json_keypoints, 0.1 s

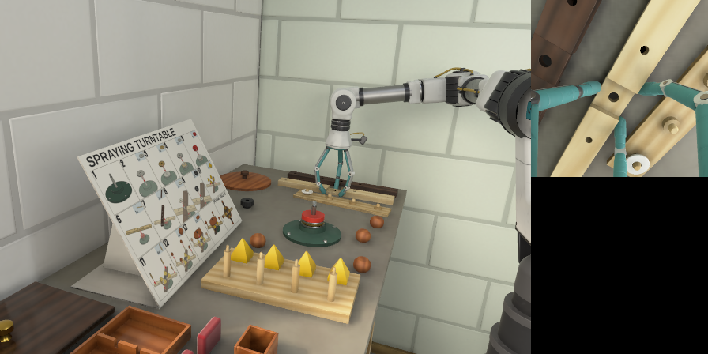R 416 -546 812, 0 0 -100, 20 98 0, 50, tips 0 -33 200, 26 17 199, -27 17 200. Base. Camera 425 806 1270, 15 -94 -30, -98 -18 5
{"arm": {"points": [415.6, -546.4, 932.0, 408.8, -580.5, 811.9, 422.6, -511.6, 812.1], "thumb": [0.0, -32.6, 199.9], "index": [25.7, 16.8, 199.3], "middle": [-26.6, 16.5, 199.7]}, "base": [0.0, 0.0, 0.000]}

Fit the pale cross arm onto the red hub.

{"arm": {"points": [415.6, -546.2, 931.3, 410.3, -571.9, 811.2, 420.7, -519.9, 811.4], "thumb": [0.0, -23.0, 197.6], "index": [21.0, 9.9, 198.1], "middle": [-19.7, 9.4, 197.7]}, "base": [0.0, -0.1, 0.000]}
